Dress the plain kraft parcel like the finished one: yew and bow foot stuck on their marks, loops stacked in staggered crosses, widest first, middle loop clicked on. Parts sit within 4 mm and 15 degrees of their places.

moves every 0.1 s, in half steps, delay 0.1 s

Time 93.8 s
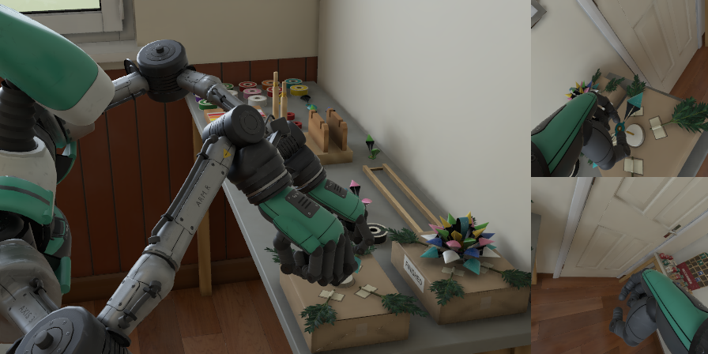C525 R516634449500600500591500458005t518533606i518561608m507543574r490540566l478539559e455621393 L534669527503600499402503521007t518469607i518438608m506456565r490458558l478459552e453608596

L493524497
L502516501
L505512503
L505508503
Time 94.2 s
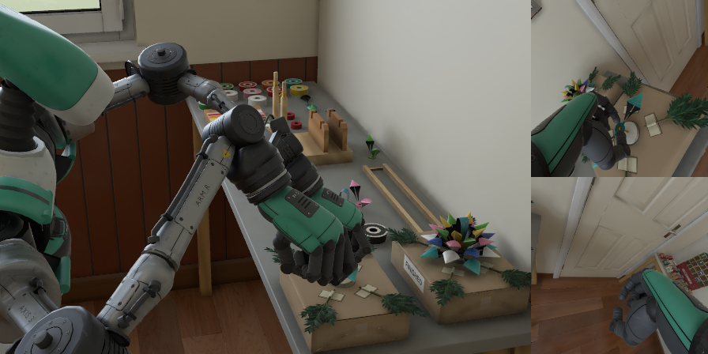C525 R516634449500600500591500458005t518533606i518561608m507543574r490540566l478539559e455621393 L533674527503600499402503521007t518469607i518438608m506456565r490458558l478459552e453609596

L504504502
L502504501
L500506500
L500508500
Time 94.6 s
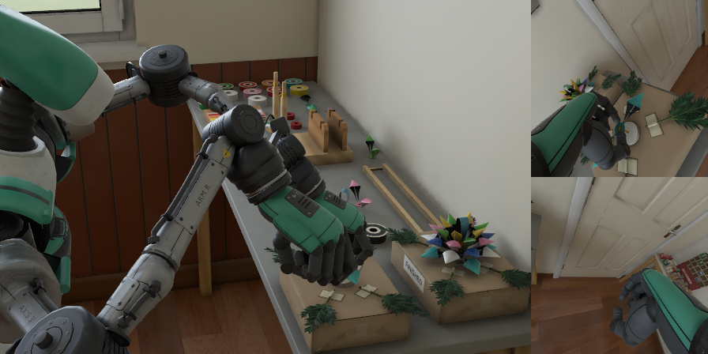C525 R516634449500600500591500458005t518533606i518561608m507543574r490540566l478539559e455621393 L534675527503600499402503521007t518469607i518438608m506456565r490458558l478459552e453610596

hold
hold
hold
L500512500504500500500
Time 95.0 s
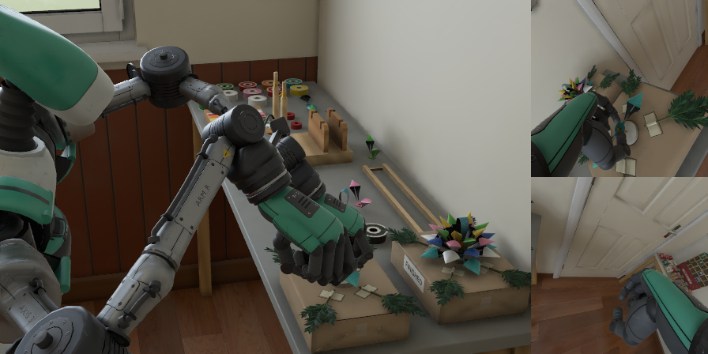C525 R516634449500600500591500458005t518533606i518561608m507543574r490540566l478539559e455621393 L534676527503600499402503521007t518469607i518438608m506456565r490458558l478459552e454611596

L500522500507500499500
L500528500506500501500t499497498i501505499r500499500
L500524500504500500500t499498498i500504499
L500516500t500499499i500501499r499500500
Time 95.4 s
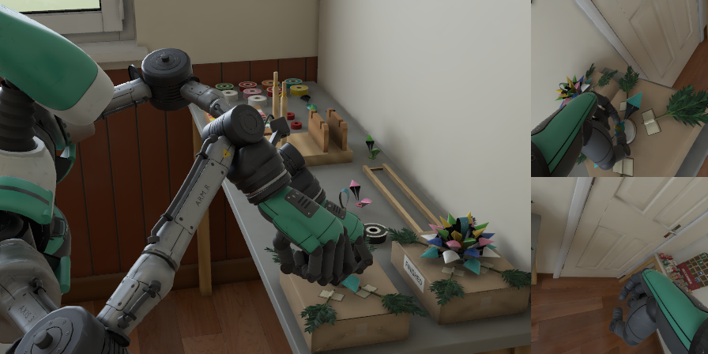C525 R516634449500600500591500458005t518533606i518561608m507543574r490540566l478539559e455621393 L534680527503600503402502521007t517469607i518438608m506456565r490458558l478459552e455612594

Lt500501500i500499499r500501500
L500500500t500502500i500498500
Lt500503500i500498500
Lt500503500i500497500
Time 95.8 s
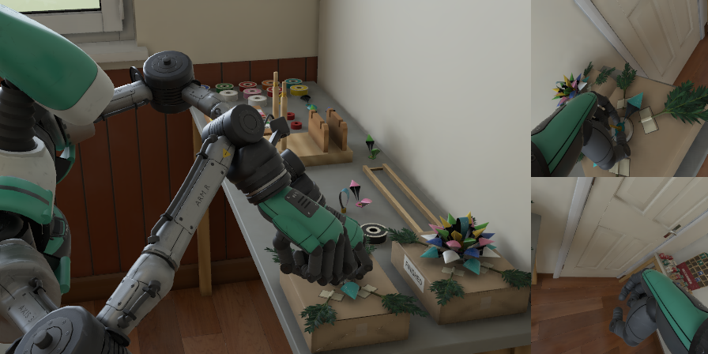C525 R516634449500600500591500458005t518533606i518561608m507543574r490540566l478539559e455621393 L534682527503600503402502521009t517470606i518437608m506456565r490459558l478459552e455612594

hold
Lt500502500
hold
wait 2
L500486500t500499500
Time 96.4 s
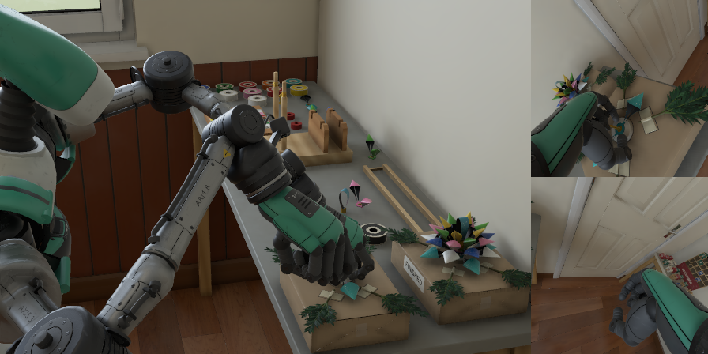C525 R516634449500600500591500458005t518533606i518561608m507543574r490540566l478539559e455621393 L534682527503600503402502521013t518474606i518435608m506456565r490459558l478459552e455612594

L499472502e496482500
L498450508m500501503r500500502l500500502e488470506
L496438522t499502500i499497500m500500506r500502503
L493432556500504500500m500500506r500501506l500502505
